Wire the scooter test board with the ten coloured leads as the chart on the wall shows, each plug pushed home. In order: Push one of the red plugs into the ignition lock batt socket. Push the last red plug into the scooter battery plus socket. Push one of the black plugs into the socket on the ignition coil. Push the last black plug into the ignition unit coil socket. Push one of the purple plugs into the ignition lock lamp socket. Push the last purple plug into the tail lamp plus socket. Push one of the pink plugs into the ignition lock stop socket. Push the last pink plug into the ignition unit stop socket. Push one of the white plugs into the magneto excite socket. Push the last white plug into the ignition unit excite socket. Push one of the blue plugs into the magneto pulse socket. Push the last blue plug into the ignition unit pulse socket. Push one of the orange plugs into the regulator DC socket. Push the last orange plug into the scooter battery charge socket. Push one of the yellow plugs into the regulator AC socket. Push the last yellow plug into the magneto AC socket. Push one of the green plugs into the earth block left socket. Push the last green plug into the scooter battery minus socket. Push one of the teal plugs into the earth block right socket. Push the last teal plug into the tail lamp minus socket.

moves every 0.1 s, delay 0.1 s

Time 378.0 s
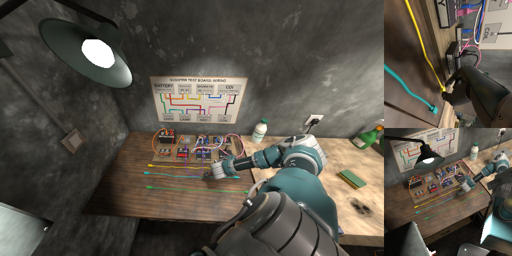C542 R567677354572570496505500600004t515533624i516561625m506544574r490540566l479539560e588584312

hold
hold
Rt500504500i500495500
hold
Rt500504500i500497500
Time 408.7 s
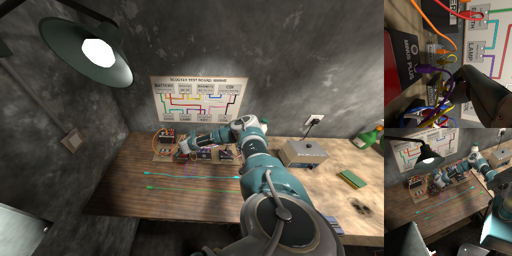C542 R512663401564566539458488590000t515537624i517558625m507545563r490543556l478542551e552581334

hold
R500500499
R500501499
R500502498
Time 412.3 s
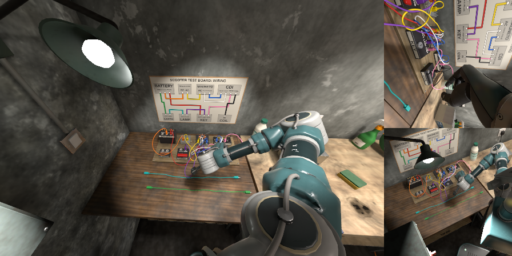C541 R547645351572568513487495599007t515531624i515563626m506543574r490540566l479540559e585567320

R529528466498507500500
R528530467498506500500
R528531468499506500500
R527530467499506500500
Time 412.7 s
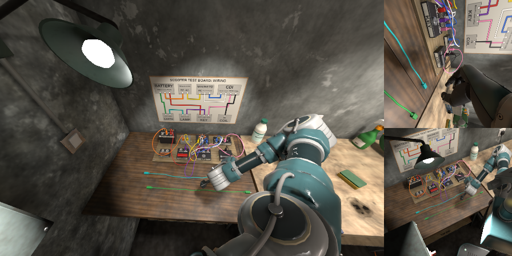C541 R561659335572569503497498600007t515531624i515563626m506543574r490540566l479540559e588569317

R526527469498506500500
R523524472498506501500
R519520476499505501500e497506501
R515515481499503500500
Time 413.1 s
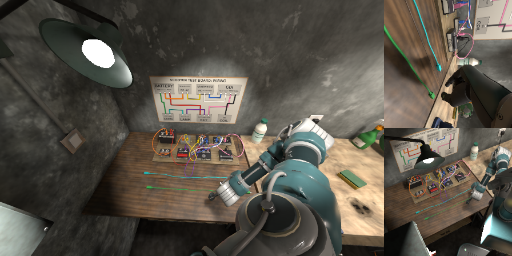C541 R571669323572570496506500600007t515531624i515563626m506543574r490540566l479540559e587573317

R508507490
hold
R500500499
hold
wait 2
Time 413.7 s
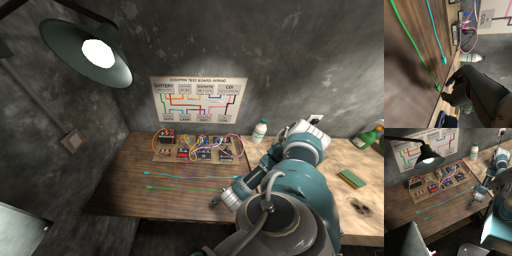C541 R573671320572569495507501600007t515531624i515563626m506543574r490540566l479540559e587574318

R499500499
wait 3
R500507500
R500514500501500500500
R500515500
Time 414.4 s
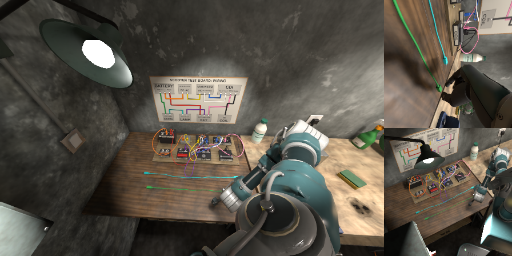C541 R573674321572570495507501600007t515531624i515563626m506543574r490540566l479540559e586574318

R500511499
R500506499
hold
hold
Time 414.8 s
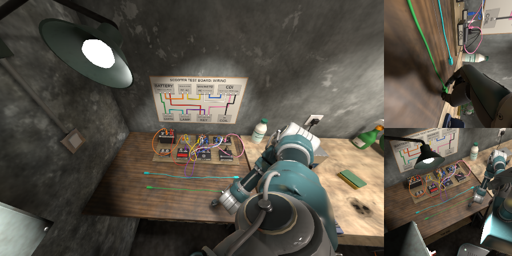C541 R573678321572569495507500600007t515531624i515563626m506543574r490540566l479540559e583578319

R500499499
R501498499
hold
R500499499
hold
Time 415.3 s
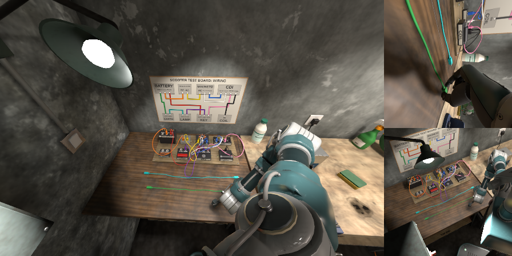C541 R574677321572570495507500600007t515531624i515563626m506543574r490540566l479540559e584578319

hold
Rt500505500i501494500
hold
Rt500505500i501493500
Rt500505499i501493498
Rt502518493i503481492m500500498r500500498l500500499
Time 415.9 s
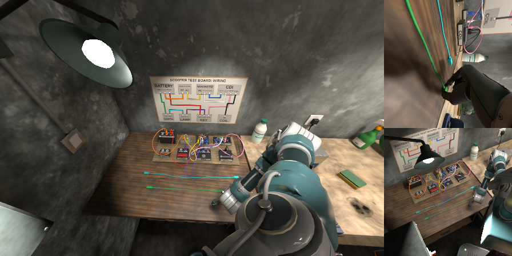C541 R574677321572570495507500600002t515534625i516558627m506543574r490540566l479540559e584578319

Rt504529486i506471484m501500497r500500497l500500497
Rt504533483i507468482r500500497
Rt504533484m500500497r500500497l501500498
Rm500500497r500500497l501501498
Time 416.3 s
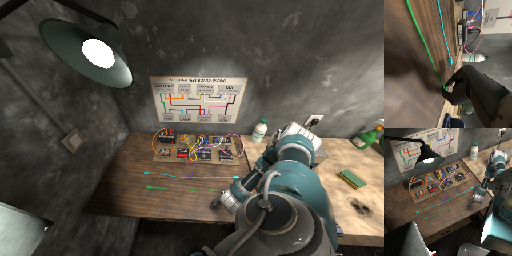C541 R574677321572570495507500600000t515536624i516556625m507543571r490540563l479540556e584578319

Rm500500497r500500497l501501498
R499494499500500501500
R498484499500500502500m500500497r500501497l500500498
R498472500501499504500
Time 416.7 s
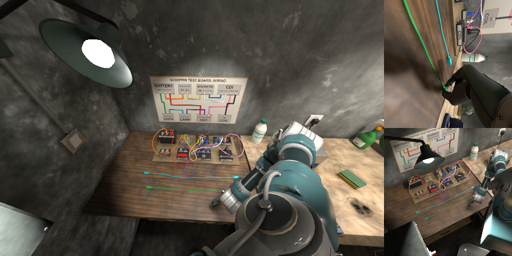C542 R573675321571571495506500600000t515536624i516556625m507544567r490540559l479541554e586575318

R499461500501499508500m500500497r500501497l500500498
R497453501501498512500
R493448503501498513500m500501498r499501498l500501499
R485450508501498514500e533460452
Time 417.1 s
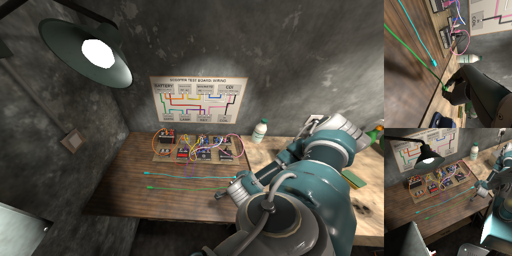C541 R571656322559580498504500600000t515536624i516556625m507544564r490541557l479541552e600558305

R474458514501498514500
R465468520500498514500
R460476524500498514500
R457480526500498515500
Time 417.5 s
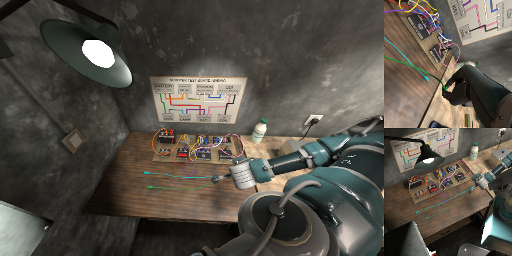C541 R559643329544590499502500600000t515536624i516556625m507545564r490542556l478541551e605551295

R456481525501498515500
R457481525501498514500
R457481525500498514500
R457482525500498515500
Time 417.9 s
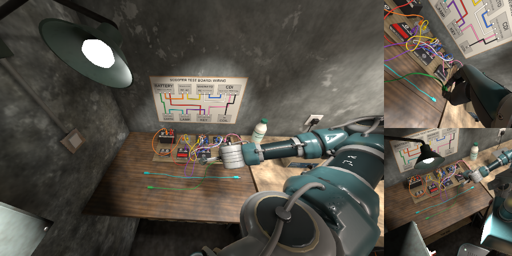C541 R541635340524597501499500600000t515536624i516556625m507545564r490542556l478541551e604553297

R456483525500498515500
R456486525500498514500
R456490526500498514500
R456495527500498515500
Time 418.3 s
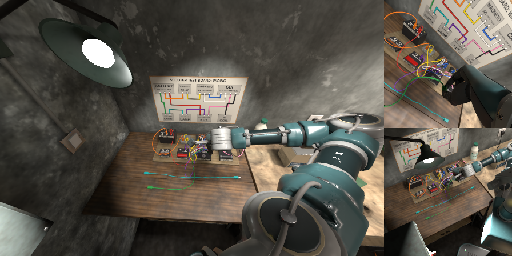C541 R519629353501600500496500600000t515536624i516556625m507545564r490542556l478541551e598558307

R455498527500498515500
R455499526500498514500
R455499526500498514500
R456500525500498515500e479506520
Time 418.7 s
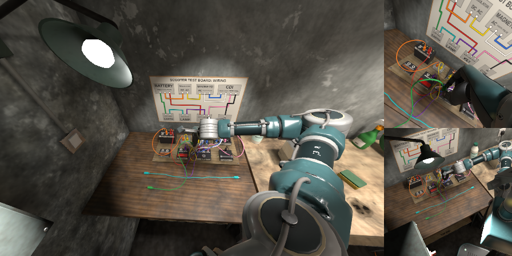C542 R502628364482598499493499600000t515536624i516556625m507545564r490542556l478541551e592561315

R456500525500499515500e476505520
R456499526500499515500
R455500526499498514500
R456504526499498514500
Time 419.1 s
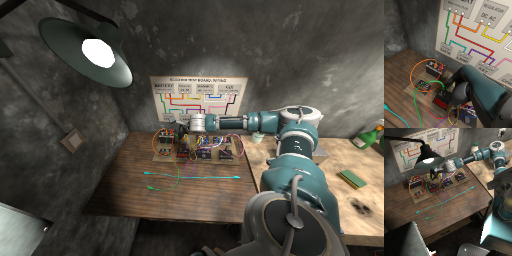C542 R479628377459591497491499600000t515536624i516556625m507545564r490542556l478541551e578565326

R458511525499498514500
R466525520499499515500
R478539514500499515500
R490548507500499514500
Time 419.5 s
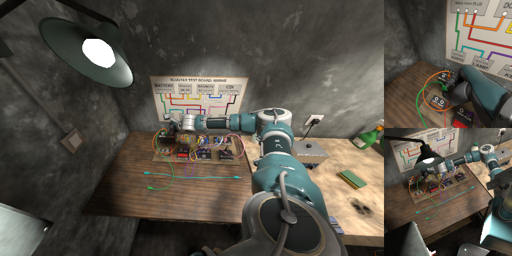C542 R464637386441581494489499599000t515536624i516556625m507545564r490542556l478541551e568573330

R497549502499498512500
R500544500499499509500t506533484i507469484m500500499r500501500l500500499
R500536499
R500525498
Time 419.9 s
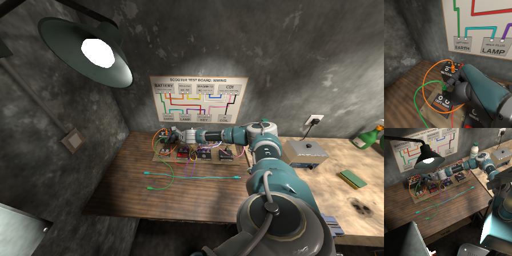C542 R462654387431572492487499599000t515536624i516557626m507545563r490542556l478542551e564584329

hold
R500502499
Rt504533485i507466482
hold
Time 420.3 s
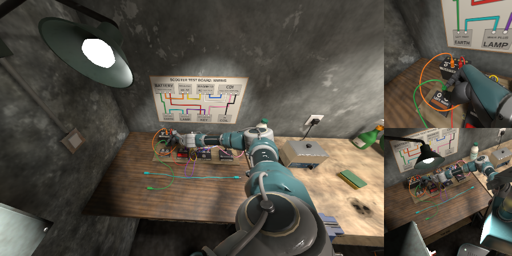C542 R462659387431572493488498599000t515537624i516557626m507545563r490543556l478541551e563589328

hold
R500499498
R501499497t504534483i507465481
hold
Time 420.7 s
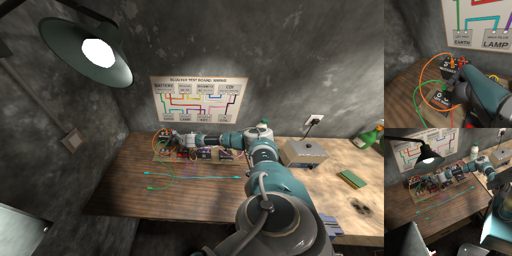C542 R462658387431572493488498599000t515537624i516557626m507545563r490543556l478541551e563589328

R500499498
hold
hold
R500499498
